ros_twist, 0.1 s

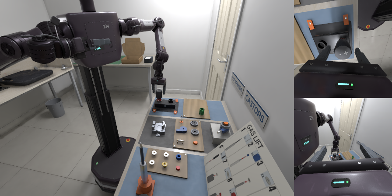R 310 -119 569, -2 100 -7, 97 4 23, 110. L 227 356 122, 0 -1 -100, -95 -31 0, 80. Base. Camera 894 -436 658, -62 61 -49, 72 69 -6

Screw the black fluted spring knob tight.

right_twist: {linear: {x: 0.000, y: 0.000, z: 0.000}, angular: {x: 0.00, y: 0.00, z: 0.00}}
right_gripper: {position: 0.110}
left_twist: {linear: {x: 0.025, y: 0.024, z: 0.154}, angular: {x: 0.12, y: -0.14, z: 0.00}}
left_gripper: {position: 0.093}
cmd_vel: {linear: {x: 0.000, y: 0.000}, angular: {z: 0.00}}
